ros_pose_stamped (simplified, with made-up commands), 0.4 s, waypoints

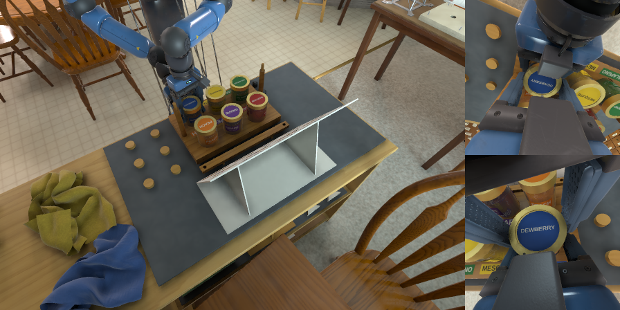R 372 -134 63, 78 7 -62, 9 -100 0, 73. L 373 -134 119, 1 0 -100, -17 99 0, 71. Base. Camera 974 -312 723, -48 26 -84, 53 85 -4
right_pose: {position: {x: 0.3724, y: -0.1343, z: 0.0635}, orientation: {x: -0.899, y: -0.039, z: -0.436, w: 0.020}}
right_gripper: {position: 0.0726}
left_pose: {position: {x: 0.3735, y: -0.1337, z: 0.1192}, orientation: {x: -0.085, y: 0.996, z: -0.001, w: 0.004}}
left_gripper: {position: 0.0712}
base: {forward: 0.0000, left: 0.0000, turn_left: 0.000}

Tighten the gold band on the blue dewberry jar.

right_pose: {position: {x: 0.3714, y: -0.1326, z: 0.0634}, orientation: {x: -0.899, y: -0.041, z: -0.436, w: 0.022}}
right_gripper: {position: 0.0627}
left_pose: {position: {x: 0.3716, y: -0.1323, z: 0.1174}, orientation: {x: 0.092, y: 0.996, z: 0.001, w: 0.000}}
left_gripper: {position: 0.0615}
base: {forward: 0.0006, left: 0.0005, turn_left: 0.000}
